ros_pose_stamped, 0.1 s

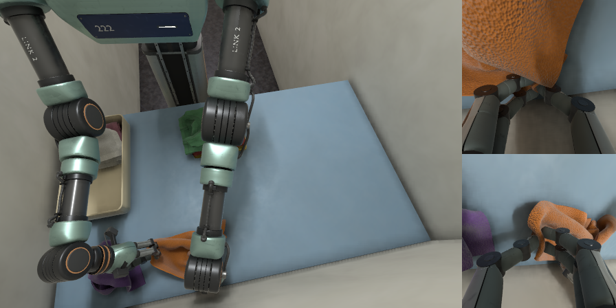R 589 -43 63, -2 41 -91, -54 76 36, 0, tips 0 -7 142, 12 10 145, -12 10 145. L 651 119 19, 13 -5 -99, 12 99 -4, 0, tips 0 4 144, 12 -12 144, -12 -7 148. Base. Camera 581 188 760, -40 1 -92, 3 100 0
right_pose: {position: {x: 0.5891, y: -0.0434, z: 0.0626}, orientation: {x: -0.275, y: 0.938, z: 0.206, w: 0.049}}
right_gripper: {position: 0.0000}
right_thumb: {thumb_x: 0.0000, thumb_y: -0.0070, thumb_z: 0.1415}
right_index: {index_x: 0.0115, index_y: 0.0102, index_z: 0.1450}
right_middle: {middle_x: -0.0115, middle_y: 0.0100, middle_z: 0.1453}
left_pose: {position: {x: 0.6515, y: 0.1191, z: 0.0186}, orientation: {x: 0.058, y: 0.996, z: -0.022, w: 0.065}}
left_gripper: {position: 0.0000}
left_thumb: {thumb_x: 0.0000, thumb_y: 0.0044, thumb_z: 0.1444}
left_index: {index_x: 0.0115, index_y: -0.0119, index_z: 0.1440}
left_middle: {middle_x: -0.0115, middle_y: -0.0071, middle_z: 0.1476}
base: {forward: 0.0000, left: 0.0000, turn_left: 0.000}

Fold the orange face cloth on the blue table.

right_pose: {position: {x: 0.5896, y: -0.0437, z: 0.0633}, orientation: {x: -0.275, y: 0.938, z: 0.206, w: 0.049}}
right_thumb: {thumb_x: 0.0000, thumb_y: 0.0125, thumb_z: 0.1303}
right_index: {index_x: 0.0115, index_y: -0.0090, index_z: 0.1356}
right_middle: {middle_x: -0.0115, middle_y: -0.0097, middle_z: 0.1359}
left_pose: {position: {x: 0.6482, y: 0.1181, z: 0.0264}, orientation: {x: 0.058, y: 0.996, z: -0.023, w: 0.062}}
left_thumb: {thumb_x: 0.0000, thumb_y: -0.0224, thumb_z: 0.1265}
left_index: {index_x: 0.0115, index_y: 0.0037, index_z: 0.1371}
left_middle: {middle_x: -0.0115, middle_y: 0.0196, middle_z: 0.1330}
base: {forward: 0.0001, left: -0.0001, turn_left: 0.000}
